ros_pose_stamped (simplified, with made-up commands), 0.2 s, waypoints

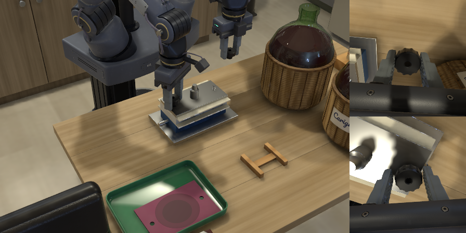R 492 -269 97, 0 0 -100, 27 -96 0, 44. L 470 -10 123, 0 0 -100, 22 98 0, 34. Camera 1163 -922 835, -54 53 -65, 70 71 0
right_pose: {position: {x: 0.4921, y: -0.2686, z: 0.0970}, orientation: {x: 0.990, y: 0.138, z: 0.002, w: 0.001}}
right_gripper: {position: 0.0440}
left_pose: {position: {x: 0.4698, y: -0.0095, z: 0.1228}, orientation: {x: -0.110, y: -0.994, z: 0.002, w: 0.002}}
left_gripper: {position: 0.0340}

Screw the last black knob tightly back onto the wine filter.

right_pose: {position: {x: 0.4922, y: -0.2684, z: 0.0971}, orientation: {x: 0.951, y: 0.308, z: 0.002, w: 0.000}}
left_pose: {position: {x: 0.4699, y: -0.0097, z: 0.1228}, orientation: {x: -0.110, y: -0.994, z: 0.002, w: 0.002}}
left_gripper: {position: 0.0241}
